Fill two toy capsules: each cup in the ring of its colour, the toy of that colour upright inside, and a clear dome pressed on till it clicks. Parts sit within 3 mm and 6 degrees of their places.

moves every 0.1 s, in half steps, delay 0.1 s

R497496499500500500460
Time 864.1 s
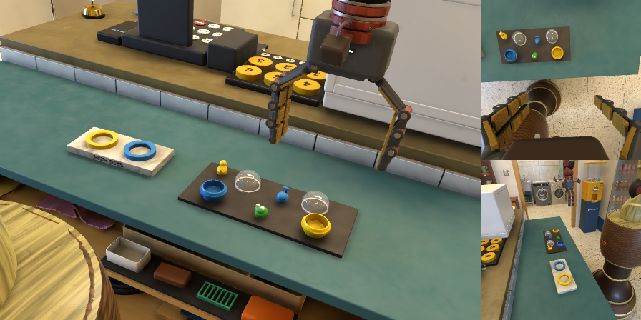C532 R535576378499600500591501459132e465440338

R500506504500500500460
R503522514500500500460
R507542528
R513558540502500499460
R515572548501500497460
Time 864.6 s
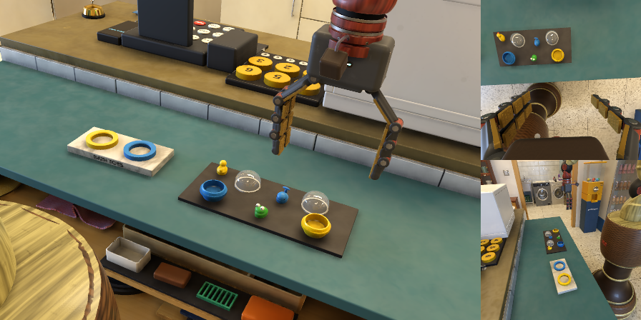C532 R537584384499600500591501458116e472445344

R516578552501500497460
R515580553502500499462
R516580552
R516576550
R514570547
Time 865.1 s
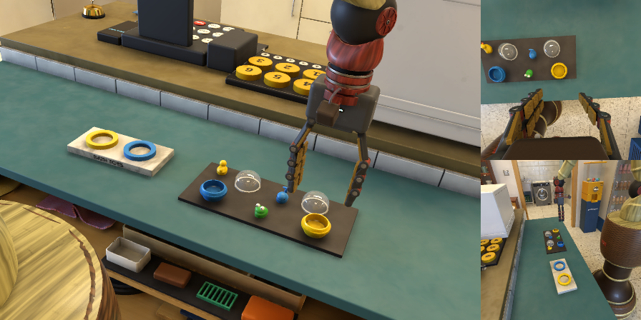C532 R542607398499600499591501458070e487458358

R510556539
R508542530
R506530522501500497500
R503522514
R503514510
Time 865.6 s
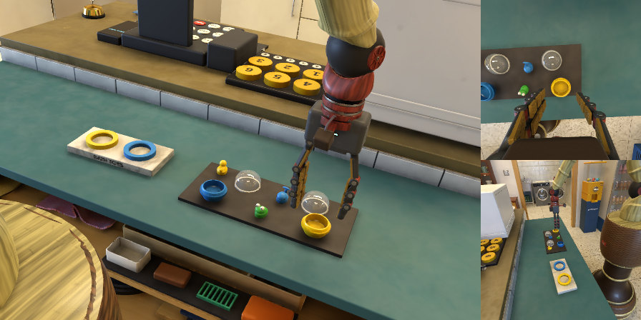C532 R545619406500600499591500458069e493468366

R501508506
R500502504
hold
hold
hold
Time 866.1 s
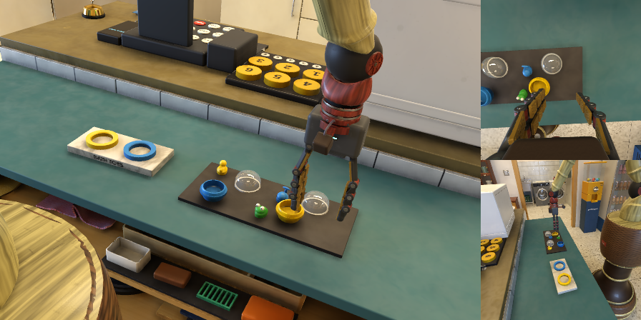C532 R545620407500600500591500458069e494469367

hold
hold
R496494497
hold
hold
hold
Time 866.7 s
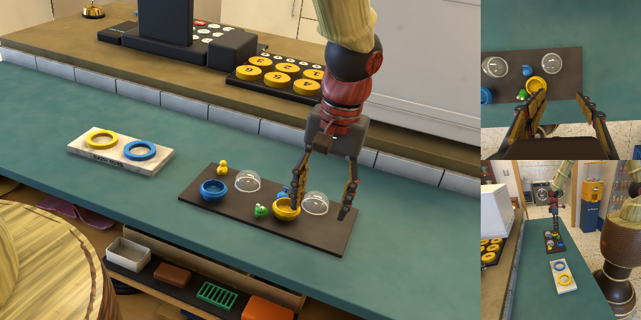C532 R545620407500600500591500458069e494469367

R489496505500478500500
R482496513500458500500
R477496516500444500500
R477496516500434500500
R478496515500430500500
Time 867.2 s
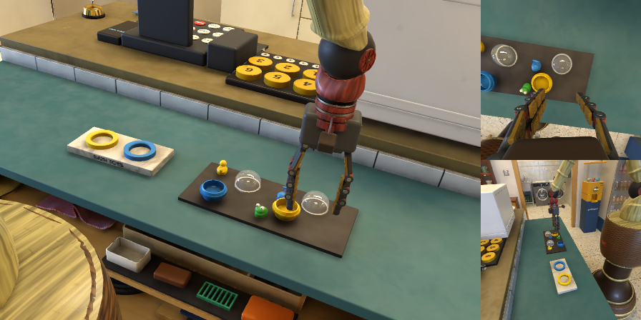C532 R542620410500600500600500490069e492468369

R480496514500432500500
R480496514502432499500
R480496514502430499500
R480496514500430500500
R481494516500432500500
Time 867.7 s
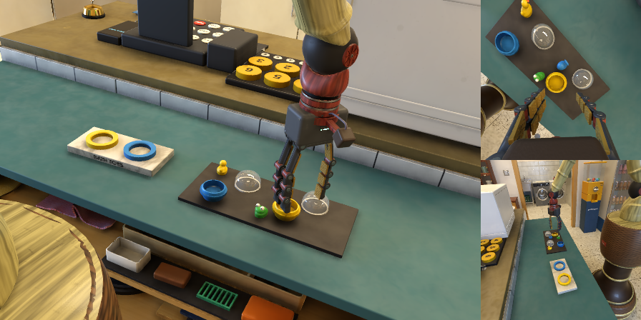C532 R537620414500600500584500554069e489468371

R481496516500440500500
R480496514500450500500
R485496510500472500500
R490496507500490500500
R493496504
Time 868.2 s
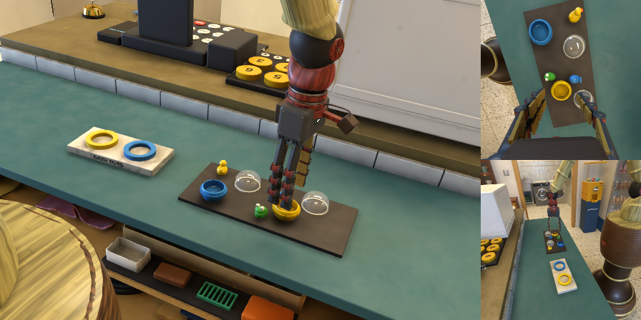C532 R532620417500600500554500584069e487467372

hold
hold
hold
R501512497502498499500
R501528497502494499500
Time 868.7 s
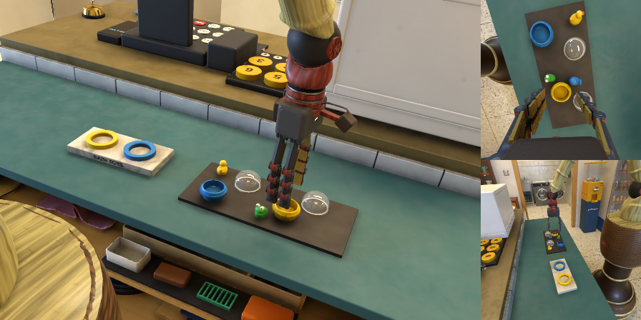C532 R532621418500600500553500585069e487468373

R501536497500494500500
R499530498
R496524497
R497514499500500500480
R497506499
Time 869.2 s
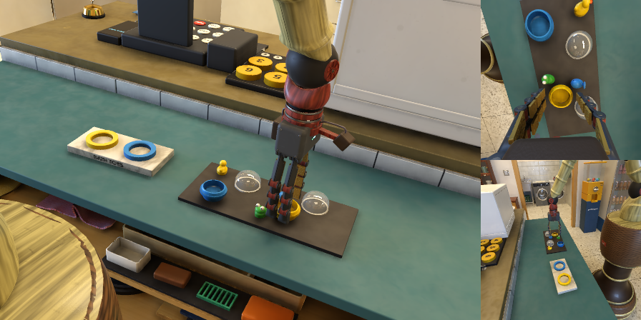C532 R532629418500600500551500586069e490473376

R497502499
hold
hold
hold
hold
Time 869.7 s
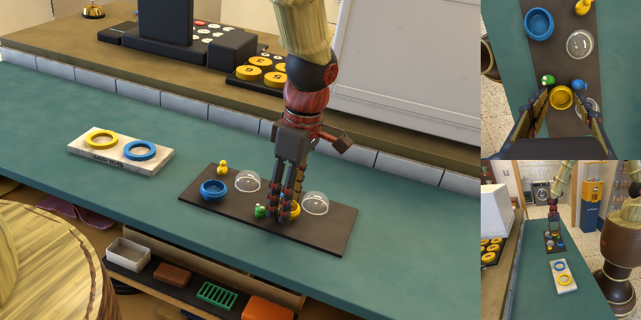C532 R532630418500600500551500586053e491474376

hold
hold
R499476498
R497452499502500499496
R489426505
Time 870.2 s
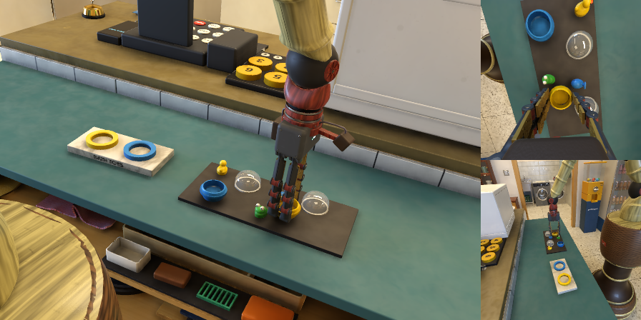C532 R533625418500600501551500586052e489470374

R472418511
R445432529
R418458542
R405480551
R401492553
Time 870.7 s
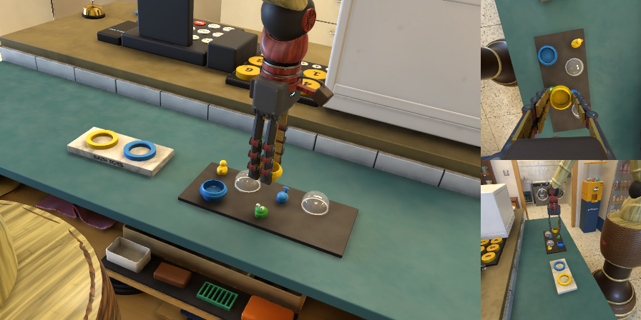C532 R516611426501600500551499586052e475461373

R401496553
R402498550
R402498550
R400498551
R400498551
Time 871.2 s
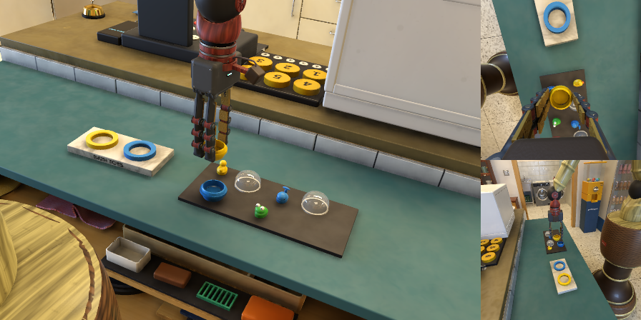C532 R492611438501600500551499586052e464460379

R402498550
R402498550
R402498550
R405498551
R405498551
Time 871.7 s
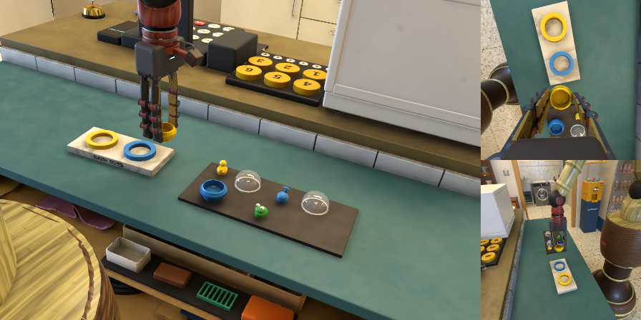C532 R463611454501600500551499586051e448461387

R402498550
R405498551
R410500548
R416500543
R433504532
